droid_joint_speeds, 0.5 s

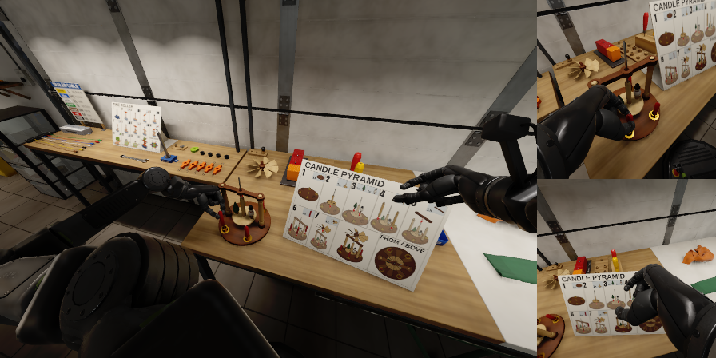R joints 73 22 -50 114 52 -84 89, 460 48 335, 1 64 -77, 100 -1 0, 21, tips 15 21 124, 15 72 126, 6 44 75, -10 40 66, -21 39 59. L joints 116 135 -116 117 105 -58 -5, 226 463 123, 6 -51 -86, -99 -14 1, 2, tips 16 -34 124, 16 -57 126, 7 -45 63, -10 -43 56, -22 -42 51. Torso joints 341. Base. Head 44 39. Camera 57 62 604, 55 54 -64, 70 -72 -1

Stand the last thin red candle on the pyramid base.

[0.00, 0.00, 0.00, 0.00, 0.00, 0.00, 0.00, 0.77, 0.000, 0.000, 0.000, 0.000, 0.000, 0.000, 0.000, 0.000, 0.000, 0.000, 0.000, 0.000, 0.000, 0.000, 0.000, 0.00, 0.04, -0.10, -0.01, -0.10, 0.15, 0.03, 1.00, 0.000, 0.000, 0.000, 0.000, 0.000, 0.000, 0.000, 0.000, 0.000, 0.000, 0.000, 0.000, 0.000, 0.000, 0.000, 0.000, 0.000, 0.000, 0.000, 0.00, 0.00]
